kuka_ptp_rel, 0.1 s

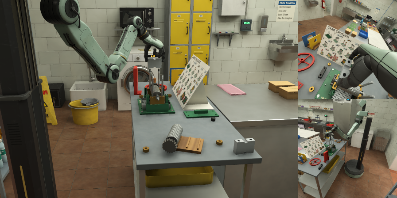R joints -53 35 104 -23 -104 47, 515 488 1143, 1 25 -97, 100 -2 0, 53, tips 20 6 149, 20 103 150, 8 54 76, -13 52 68. Torso joints 729. Base. Camera 298 -1122 1460, 10 94 -33, 99 -11 0

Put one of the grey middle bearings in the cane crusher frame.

PTP_REL {A1 0.01, A2 -0.22, A3 -0.18, A4 0.04, A5 0.36, A6 0.15}
GRIP(37.9)
